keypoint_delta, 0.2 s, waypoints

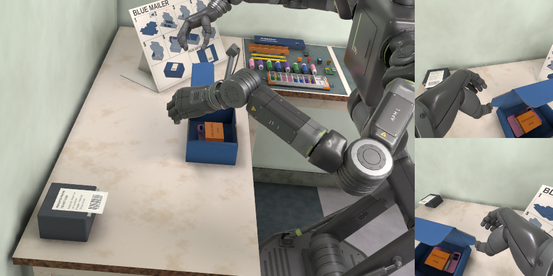R 17 646 1508, 0 77 -64, -100 0 1, 39, tips 15 20 125, 21 74 125, 4 74 125, -12 75 122, -28 77 109. L 16 646 1114, 1 77 64, 100 0 -1, 38, tips 15 -20 124, 21 -73 125, 4 -74 125, -12 -74 121, -27 -76 110. Base. Camera 1694, 5 55 83, 100 -9 0

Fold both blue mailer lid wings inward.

R501513488503500499494500501t500500500i500499500m500500500r500500500l500500500 L500514512495500499504500499t500500500i500500500m500500500r500500500l500500500 B500500500
